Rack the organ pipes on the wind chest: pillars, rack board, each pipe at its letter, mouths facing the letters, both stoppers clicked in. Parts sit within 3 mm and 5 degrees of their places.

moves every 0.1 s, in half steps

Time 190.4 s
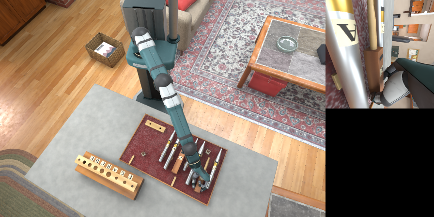C563 R532783273471568433592500460014t515527625i515568625m506543574e489711393

Rt500501500i500499500
Rt501505499i501495499m500500499
Rt501509498i501492498m500500497
Rt501510497i501490497
Rt501511497i501490497m500500497
Rm500500497
Ri501490498m500500497
Rm500500497
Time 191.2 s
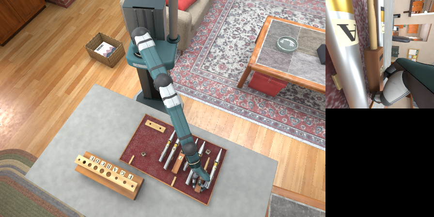C563 R532783273471568433592500460012t515529624i515567625m506544569e489711393

hold
R500498500t500509498i501491498m500500497
R500488500502500501500t500508498i501492498m500500497
R500476500t500507499i501493499m500500497
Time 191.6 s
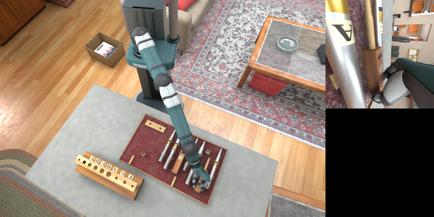C563 R532781273470568433592501460012t515528624i515567625m506544565e489710393

R501464503504500500500t500506499i501494499m500501498
R501454503504502500500t500505499
R502438505506502500500i501495499m500501500
R505424510506500500500m500500501
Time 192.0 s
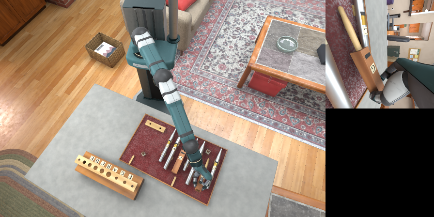C563 R532773273470570436591502459013t515528624i515567626m506544564e489702393

R509414516507500498500m500500502
R509414521t500505499
R510424523494496500500
R509438527480492501500
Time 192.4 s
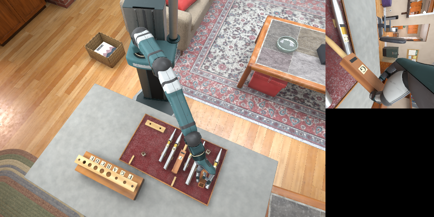C563 R535755277471571436592501460013t515528624i515567626m506544566e489685396

R509452527473488503500t500504499m500500501
R508462524468488505500
R507470522467488507500
R507474522467488507500
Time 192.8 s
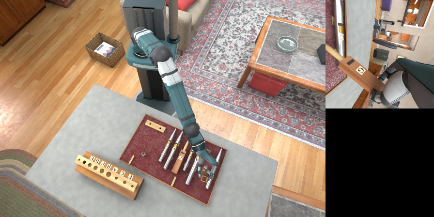C563 R537746282476554419595496469013t515528624i515567626m506544566e489672401

R504470517467490509500
R501468509466490511500
R499466504467492513500
R499466502467494513500
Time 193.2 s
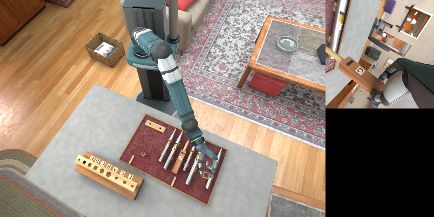C563 R537737284479528406597498478013t515528624i515567626m506544566e489668404

R499464502467494513500
R497466501472496513500
R498472499477498509500
R498482499485498507500
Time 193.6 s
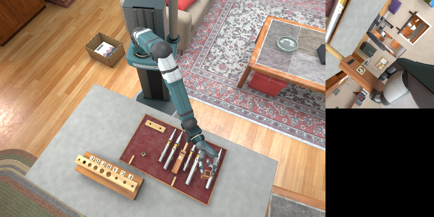C563 R537730284480509402598501480013t515528624i515567626m506544566e489667404

R498492499492500503500
R498496499497500501500
hold
hold
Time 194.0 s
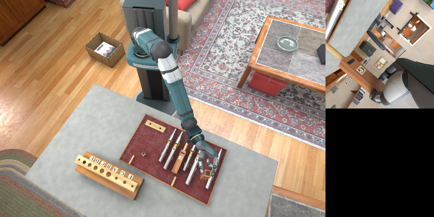C563 R537729284480505402598502480013t515528624i515567626m506544566e489667404

R489492502500502500500t502508498i501492498
R473484505t501510497i501490497m500500499
R457476505500506500500t501511497i501489497m500500498
R448470508500506500500m500500497
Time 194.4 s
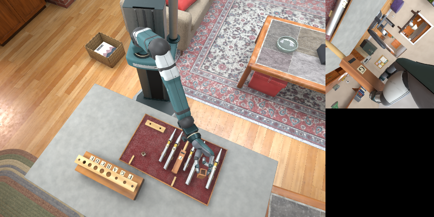C563 R531725285477505403597502478012t516528624i515566625m506544565e487664405

R434462509500508500500m500501498
R421456511498510499500
R410452511500512500500
R404452511501514498500
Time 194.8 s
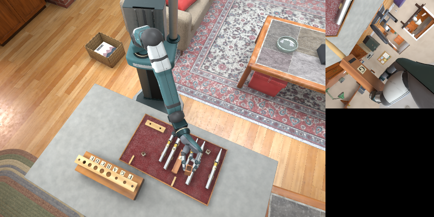C563 R514716288470505405596502470013t516528624i515566625m506545563e480654410

R399460513501514498500
R394472513500516500500
R390484514500516500500
R388490513498516499500
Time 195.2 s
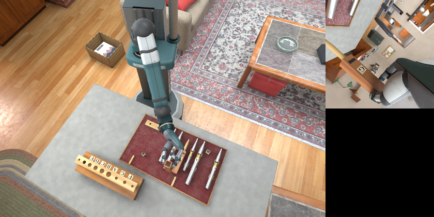C563 R492711291460505408592501460013t516528624i515566625m506545563e472646415

R388494513498518499500
R388494513500518500500
R388494513500518500500
R388492513500518500500
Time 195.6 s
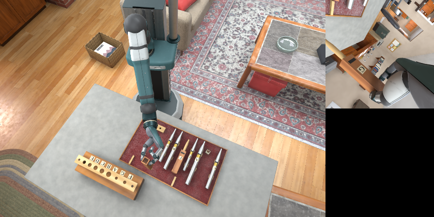C563 R469709295449505414586501449013t516528624i515566625m506545563e464642418

R388492513500518500500
R388494513500518500500
R388494513500518500500
R392496508500518500500
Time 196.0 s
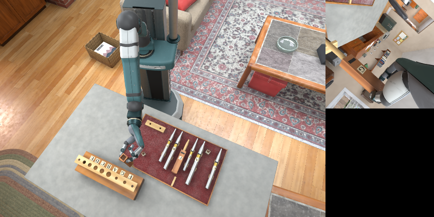C563 R446708298439505421579501439013t516528624i515566625m506545563e457640420

R408498489500516500500
R427502468500512500500
R448506457500508500500
R468506456
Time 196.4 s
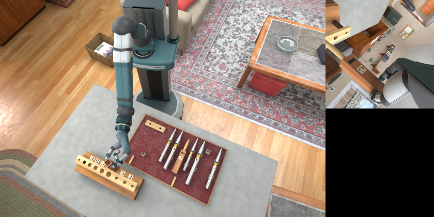C563 R433709292433505426574501433013t516528624i515566625m506545563e452643416

R478504462498502499500
R484506468500502500500
R489510472
R493510478
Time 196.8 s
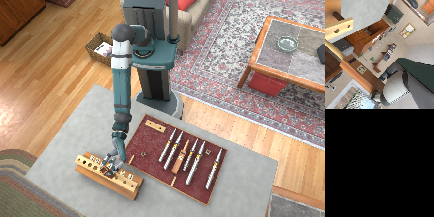C563 R428711284432505427573501432013t516528624i515566625m506545563e450648411

R496508488t499511497m500500499
hold
hold
hold
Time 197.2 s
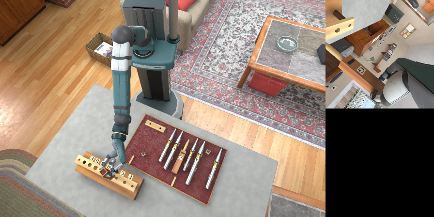C563 R428711283432505427573501432013t514528624i515566625m506545562e450649410

R501504503
R503508503502500501500
R501510503
R500510500
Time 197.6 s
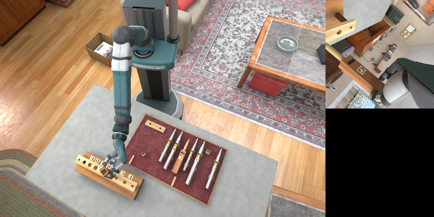C563 R428712284432505427573502432012t514528624i515566625m506545562e450650410

R500508500
Rt502510498
hold
hold
R500496500
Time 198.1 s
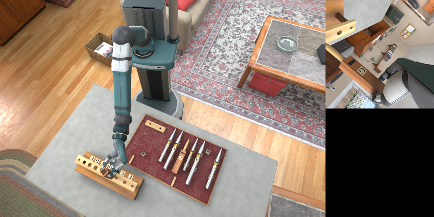C563 R429713284432505427573501432013t513528624i515566625m506545562e450650409

R500488500
R500488500
hold
hold
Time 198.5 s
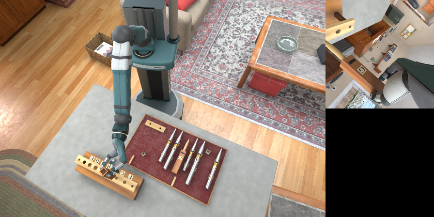C563 R429711284432505427573502432013t514528624i515566625m506545562e450649410

hold
R498504499499500502500
R498506499501500503500
R499510497
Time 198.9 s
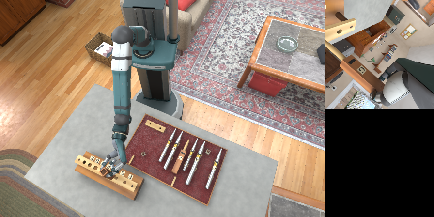C563 R428712284432505427573503432013t514528624i515566625m506545562e450650410

R500512500
hold
R500502500
hold
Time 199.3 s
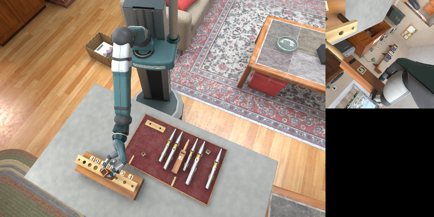C563 R428714283432505427573503432013t514528624i515566625m506545562e450650409

hold
R500516500
R499534502
R499544502502500501500t503511497
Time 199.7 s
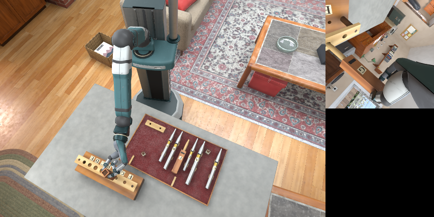C563 R428717284432505427573503432013t514528624i515566625m506545562e450652408

R500544500
R500538500
R500534500
R500520500t501510498
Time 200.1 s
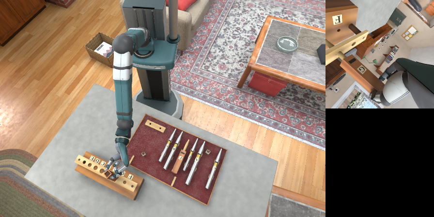C563 R428726284432505427573504432013t516528624i515566625m506545562e450656404

hold
hold
hold
R500500500
R500504500
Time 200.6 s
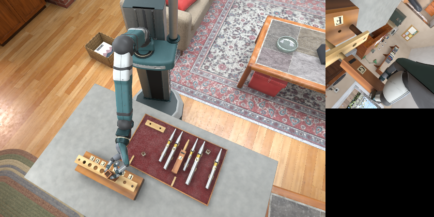C563 R428726284432505427573504432013t515528624i515566625m506545562e450657404

R503510499502500501500
R501516498
R501518498
R500514500
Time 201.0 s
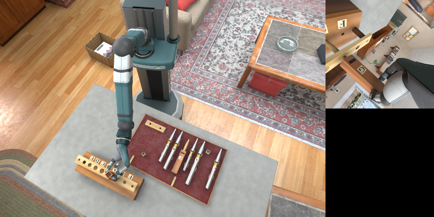C563 R428729283432506427573505432013t515528624i515566625m506545562e450658403

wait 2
R500502500t500508498i501492498
Rt500503499i500497499
Rt500499500i500501500
R500500500t500497500i500503500
Ri500503500
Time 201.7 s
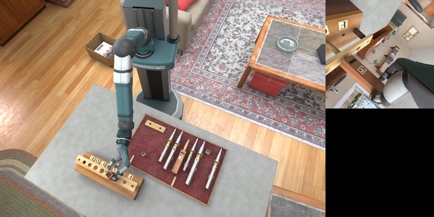C563 R428730283432506427573504432015t514526624i515568625m506545562e450659402

Rt501498500
Rt501498500i501500500m500499503
Rm500499506
Rt500499500
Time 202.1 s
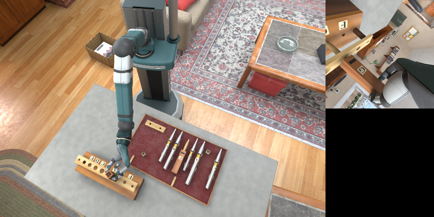C563 R428730283432506427573505432018t515524624i515570625m506544565e450659402

Rm500500506
Rm500500506
Rm500500502
R503500503i499500500m500500502
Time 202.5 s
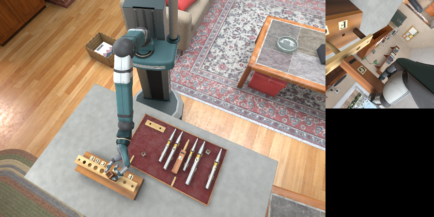C563 R428730283432506427573504432018t515524624i516569625m507544572e450659402

R513498516500498500500m500500502
R525496529500496500500
R534496545500496500500
R535496560500496500500
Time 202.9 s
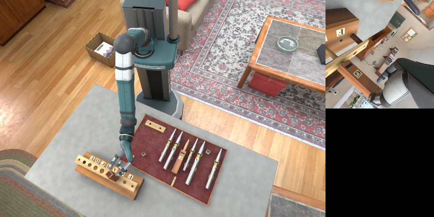C563 R433730289434506426575505434018t515524624i515570625m507544574e451655405

R524498582500496500500
R515500596
R510500592
R507502578
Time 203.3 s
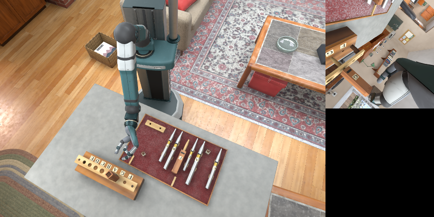C563 R438729307435506424576504435018t515524624i515570625m507544574e453646413

R502502556
R501500537
R497500518
R498500506
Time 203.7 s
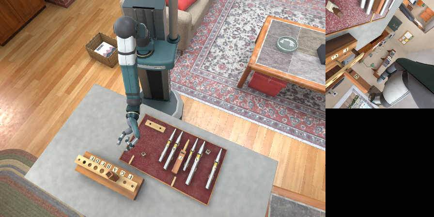C563 R439729316435506424576504435018t515524624i515570625m507544574e454643416

hold
hold
B500500501
B500500506
B499500515
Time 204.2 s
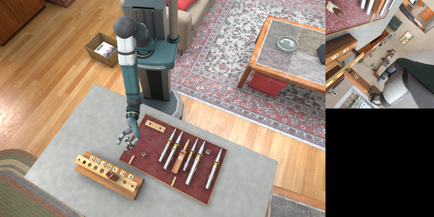C563 R440730316435506424576504436018t515524624i515570625m507544574e454643416

B498500525
R502500501500500500500 B497500534
R502500501 B497500542
B496500550
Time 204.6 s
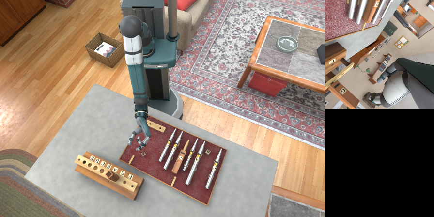C563 R456730316443506418582504443018t515524624i515570625m507544574e461643417

R502500501 B495500558
B495500565
B495500570
R501500498500500500500 B494500574
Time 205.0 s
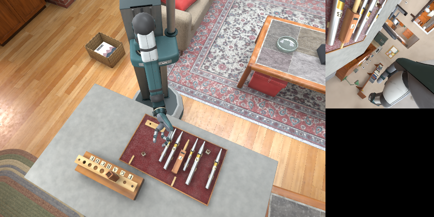C563 R488730320459506409591504460018t515524624i515570625m507544574e474643421

B494500578
R501498503 B494500582
B493500584
B493500584
